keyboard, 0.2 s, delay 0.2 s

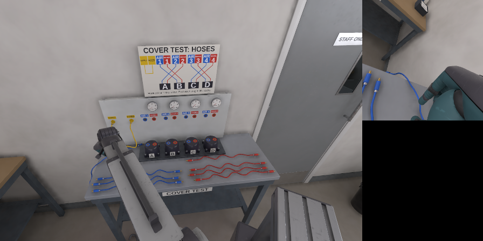R -405 665 612, 13 97 20, -92 5 38, 7, tips 14 29 121, 15 66 123, 6 36 87, -9 31 78, -19 32 71. Base. Head -64 35. Camera 1696, 0 58 82, 100 0 0

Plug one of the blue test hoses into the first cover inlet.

> a35 f12 w1 e6 l2
